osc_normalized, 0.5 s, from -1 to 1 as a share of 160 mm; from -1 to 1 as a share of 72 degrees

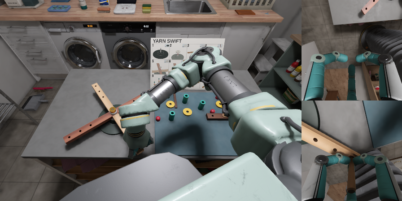R 328 -76 59, 4 1 -100, -97 -25 -4, 7, tips 0 -12 131, 9 6 131, -11 5 132. L 381 320 294, 0 0 -100, 3 -100 0, 22, tips 0 19 133, 17 -10 133, -16 -10 133. Base. Head -24 50. Camera 95 -29 627, 59 -26 -77, -40 -92 0

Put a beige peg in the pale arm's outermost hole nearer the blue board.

[0.001, -0.002, 0.051, -0.007, 0.026, 0.002, 1.00, 0.000, 0.000, 0.000, 0.005, -0.003, 0.006, 0.000, 0.000, 0.000, 0.000, 0.000, 0.000, 0.000, 0.000, 0.000, 0.69, 0.000, 0.000, 0.000, 0.000, 0.000, 0.000, 0.000, 0.000, 0.000, 0.000, 0.000, 0.000, 0.000, 0.000]
